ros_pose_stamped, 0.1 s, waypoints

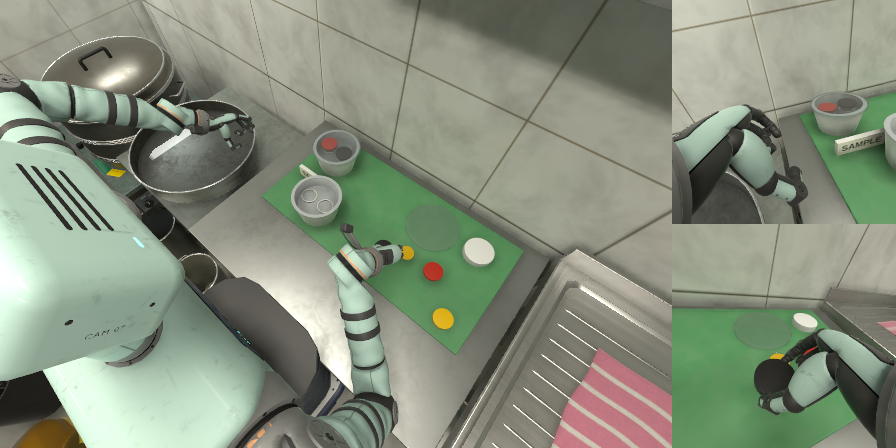R 441 -81 87, 35 35 -87, 71 -70 0, 30, tips 12 10 104, 13 68 105, 5 37 55. L 432 416 150, 21 -56 -80, -98 -17 -14, 29, tips 13 -11 91, 13 -68 92, 5 -37 63. Base. Camera 129 -221 803, 35 34 -87, 66 -75 -3
right_pose: {position: {x: 0.4405, y: -0.0807, z: 0.0875}, orientation: {x: -0.892, y: -0.373, z: -0.235, w: 0.098}}
right_gripper: {position: 0.0296}
right_thumb: {thumb_x: 0.0124, thumb_y: 0.0099, thumb_z: 0.1045}
right_index: {index_x: 0.0129, index_y: 0.0675, index_z: 0.1054}
right_middle: {middle_x: 0.0052, middle_y: 0.0367, middle_z: 0.0545}
left_pose: {position: {x: 0.4323, y: 0.4157, z: 0.1505}, orientation: {x: 0.713, y: -0.626, z: 0.280, w: 0.149}}
left_gripper: {position: 0.0291}
left_thumb: {thumb_x: 0.0128, thumb_y: -0.0107, thumb_z: 0.0905}
left_index: {index_x: 0.0129, index_y: -0.0679, index_z: 0.0916}
left_middle: {middle_x: 0.0051, middle_y: -0.0368, middle_z: 0.0627}
base: {forward: 0.0000, left: 0.0000, turn_left: 0.000}

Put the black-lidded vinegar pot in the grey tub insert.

right_pose: {position: {x: 0.4417, y: -0.0565, z: 0.0971}, orientation: {x: -0.876, y: -0.408, z: -0.232, w: 0.112}}
right_gripper: {position: 0.0152}
right_thumb: {thumb_x: 0.0130, thumb_y: 0.0219, thumb_z: 0.1034}
right_index: {index_x: 0.0139, index_y: 0.0558, index_z: 0.1042}
right_middle: {middle_x: 0.0052, middle_y: 0.0367, middle_z: 0.0540}
left_pose: {position: {x: 0.4325, y: 0.4154, z: 0.1501}, orientation: {x: 0.714, y: -0.626, z: 0.276, w: 0.151}}
left_thumb: {thumb_x: 0.0129, thumb_y: -0.0105, thumb_z: 0.0905}
left_index: {index_x: 0.0134, index_y: -0.0683, index_z: 0.0909}
left_middle: {middle_x: 0.0051, middle_y: -0.0369, middle_z: 0.0610}
base: {forward: 0.0006, left: 0.0002, turn_left: 0.001}
